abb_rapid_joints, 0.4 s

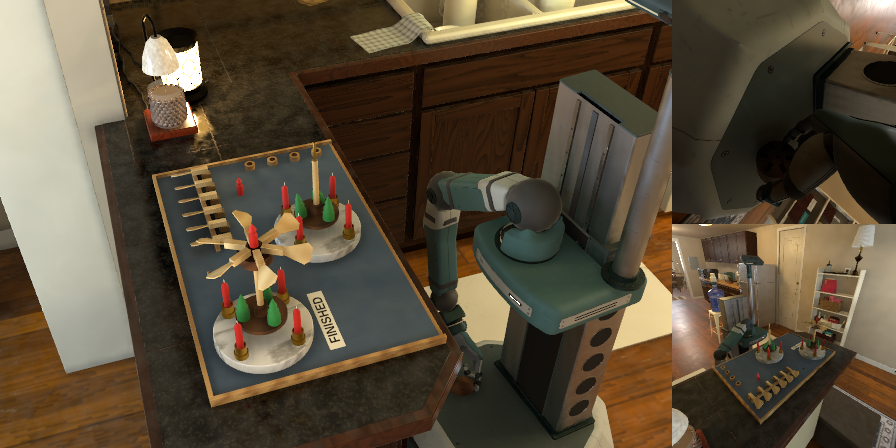R joints 86 112 79 37 89, 101 -99 289, 56 64 -52, -83 38 -42, 49, tips 15 3 124, 15 91 126, 6 43 74. Torso joints 493. Base. Camera 955 994 2008, -31 -70 -65, -91 41 -1
MoveAbsJ [86.2,112.4,79.1,36.5,88.5], vmax, fine, tool0;
g_MoveTo 49.4;
Set_thumb [15.3,2.8,124.5];
Set_index [15.0,91.0,125.5];
Set_middle [6.3,43.4,74.1];
Set_torso [492.5];
Set_base [0.0,0.0,0.0];

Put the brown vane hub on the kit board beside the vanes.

MoveAbsJ [85.6,112.6,79.0,36.5,88.6], vmax, fine, tool0;
g_MoveTo 45.4;
Set_thumb [15.3,6.8,124.5];
Set_index [15.0,87.0,125.5];
Set_middle [6.3,43.4,73.9];
